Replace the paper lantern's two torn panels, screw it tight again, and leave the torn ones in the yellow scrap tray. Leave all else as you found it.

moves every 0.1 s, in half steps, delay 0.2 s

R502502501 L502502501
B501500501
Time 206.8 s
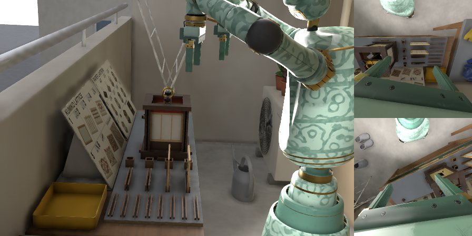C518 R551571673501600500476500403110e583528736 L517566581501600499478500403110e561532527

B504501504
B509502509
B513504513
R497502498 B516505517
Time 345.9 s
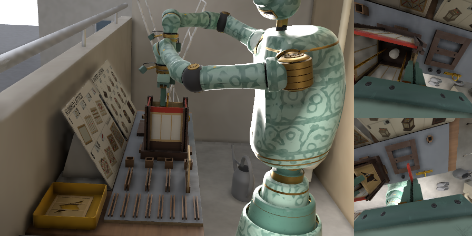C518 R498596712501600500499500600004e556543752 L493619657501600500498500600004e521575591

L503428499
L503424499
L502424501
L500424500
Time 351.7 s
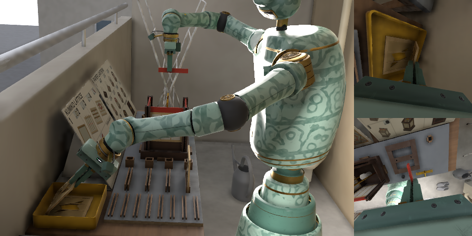C518 R498595712501600500499500600004e556543752 L436642521433574499426433498004e542580514

hold
L500500500500500500526
L500502500
hold
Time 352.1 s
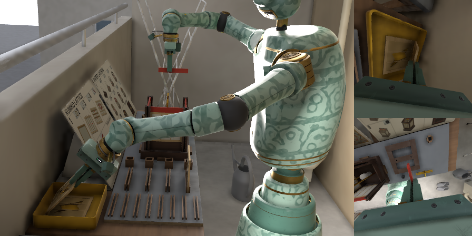C518 R498596712501600500499500600004e556543752 L436642521433574499426433498009e542581514

hold
hold
L504504500
L507510500
L512520500
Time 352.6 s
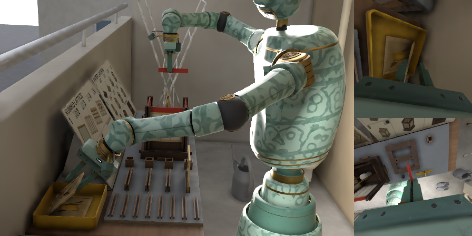C518 R498596712501600500499500600004e556543752 L436642521433574499426433498030e542581514

L516528501
L522536500
L523540498
L522530500
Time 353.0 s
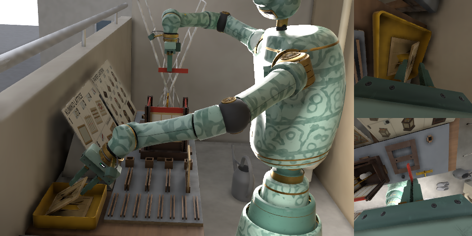C518 R498596712501600500499500600004e556543752 L438646521433574499426433498030e543582513

L522514502
L525488502
L532466499
L542442501
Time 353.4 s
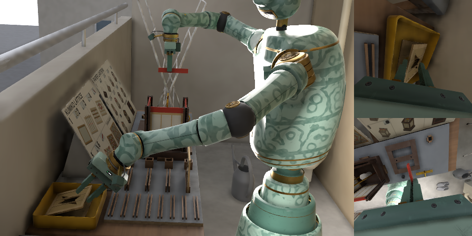C518 R498596712501600500499500600004e556543752 L443651521433574498426433498030e546584511

L551424502
L554414501
L557412504
L562422514502500494500
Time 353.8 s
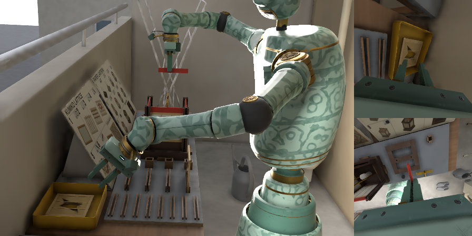C518 R498596712501600500499500600004e556543752 L453637521433574498426433498030e555578503

L566438526501500487492
L574462543500502478500
L583478559500502471500e512476493
L590488568500502467500e502476497
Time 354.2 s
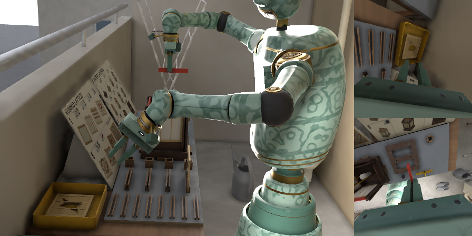C518 R498595712501600500499500600004e556543752 L466622525437578498422437498022e565570496

L593492570501500465500
L593492570502500463500
L592492571501502462500
L592492571500502464500
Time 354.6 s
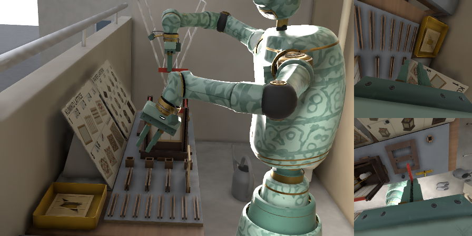C518 R498596712501600500499500600004e556543752 L485618540457590499410457498022e567566495

L593492570500502464500
L591490569502500463500
L586492565501500465500
L572500554500502471500
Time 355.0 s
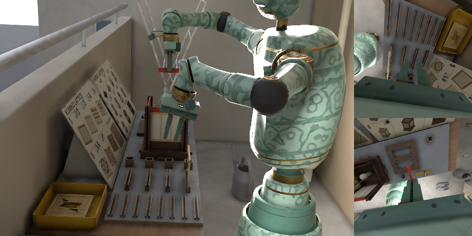C518 R498596712501600500499500600004e556543752 L505616555480598499402480498022e562564498

L553510539500502478500
L531514522501500487500
L511514509502500494500
hold
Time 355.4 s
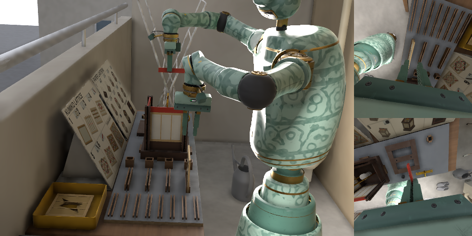C518 R498596712501600500499500600004e556543752 L518616565498600500400498499022e555562501

L502504501
hold
hold
hold
L500508500
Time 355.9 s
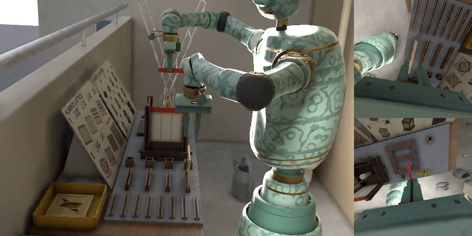C518 R498595712501600500499500600004e556543752 L519617566500600500400500499022e554562502

L500518500
L499534497
L499546497
L498552499
L498552499
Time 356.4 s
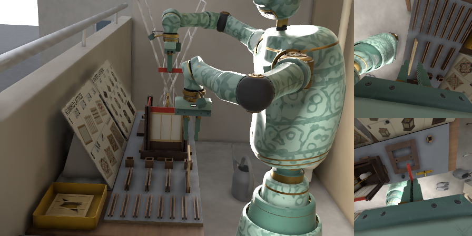C518 R498595712501600500499500600004e556543752 L519621565500600500400500499022e554564502

L500548500
L500542500
L500530500
L500518500
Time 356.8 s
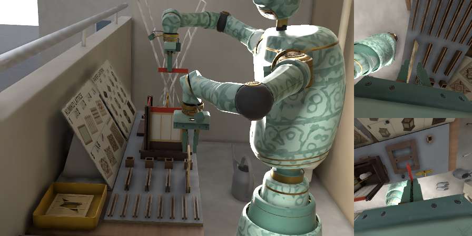C518 R498596712501600500499500600004e556543752 L518632565500600500400500499022e554569502

L502508501
L503504499
hold
L500502500500502500478
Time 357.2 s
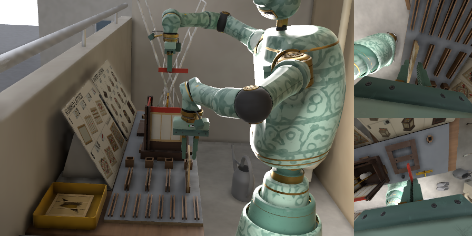C518 R498595712501600500499500600004e556543752 L518636565500600500400500499022e554571502

hold
L500502500500500500500
hold
hold
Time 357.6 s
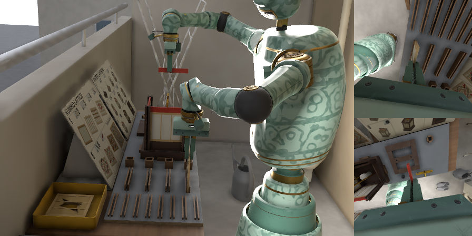C518 R498595712501600500499500600004e556543752 L518636565500600500400500499004e554571502

hold
L500490500
L502476501
L502452501
L502430504
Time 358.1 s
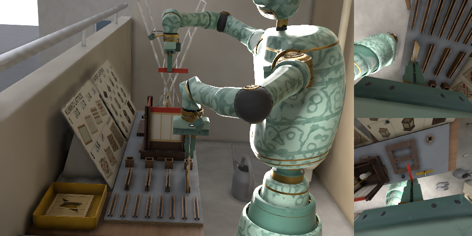C518 R498596712501600500499500600004e556543752 L518635565500600500400500499004e554571502

L502412511
L501402517
L500398522e480436516
L501398524e478436519
